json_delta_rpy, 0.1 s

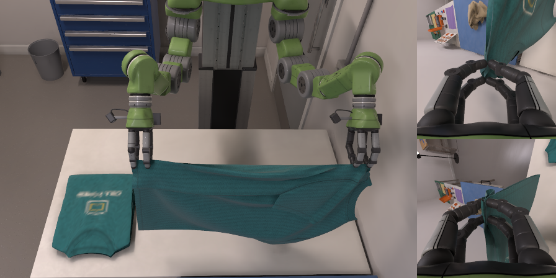R 756 -297 524, 69 0 -72, -72 0 -69, 1, tips 18 -10 145, 18 7 143, -18 8 144, -18 -8 145. L 755 299 525, 69 0 -72, -72 0 -69, 0, tips 18 9 144, 18 -6 144, -18 -8 144, -18 6 143. Base. Camera 1385 -154 1336, -66 3 -75, 2 100 3

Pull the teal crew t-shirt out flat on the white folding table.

{"right": {"position": {"x": 1.3, "y": 0.3, "z": 3.0}, "rotation": {"roll": 0.0, "pitch": -0.3, "yaw": 0.0}}, "left": {"position": {"x": 1.3, "y": 0.2, "z": 2.9}, "rotation": {"roll": 0.0, "pitch": -0.2, "yaw": 0.0}}}
